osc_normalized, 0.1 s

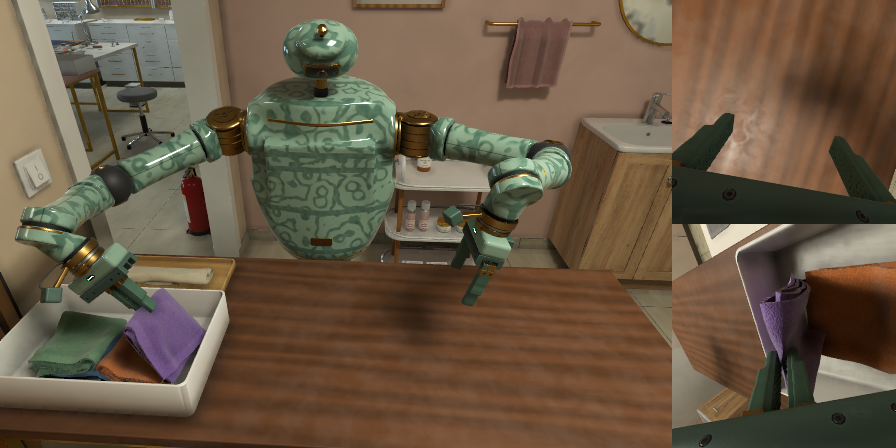R 564 -285 146, -1 62 -78, 0 -78 -62, 8. L 483 301 171, 0 -26 -97, -100 -1 0, 100. Base. Camera 1153 99 686, -86 -5 -51, -6 100 0

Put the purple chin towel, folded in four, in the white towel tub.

[0.001, -0.049, -0.014, -0.006, 0.002, 0.000, 0.89, 0.000, 0.000, 0.000, 0.000, 0.000, 0.000, -0.82, 0.000, 0.000, 0.000]
